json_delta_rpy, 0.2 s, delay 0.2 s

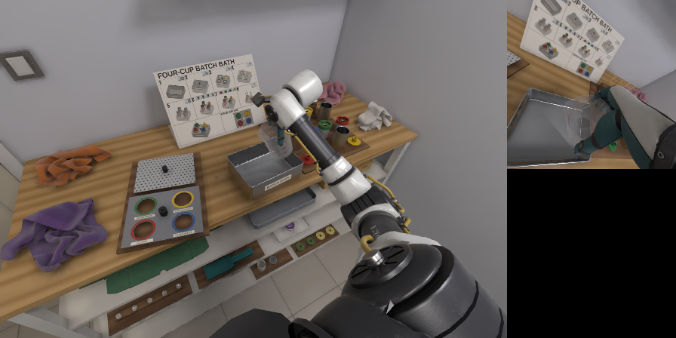R 508 -485 189, 3 1 -100, 90 -43 3, 87, tips 15 -7 124, 21 96 125, 4 94 126, -13 87 122, -28 91 108. Base. Head -37 45. Camera 63 -55 638, 56 -43 -71, -60 -80 1

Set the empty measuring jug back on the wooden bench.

{"arm": {"position": {"x": 12.8, "y": 18.4, "z": 2.5}, "rotation": {"roll": 7.0, "pitch": -3.7, "yaw": -1.3}, "grip": 0.75}}
